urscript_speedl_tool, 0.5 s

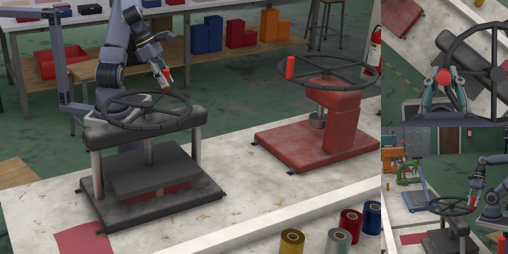R -74 582 1397, 44 88 -16, -35 1 -94, 23. Camera 934, 0 47 88, 100 -1 0

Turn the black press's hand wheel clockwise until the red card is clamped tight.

speedl(in_tool([0.022, 0.003, 0.013, 0.01, 0.05, 0.00]), a=5)
rq_move(218)
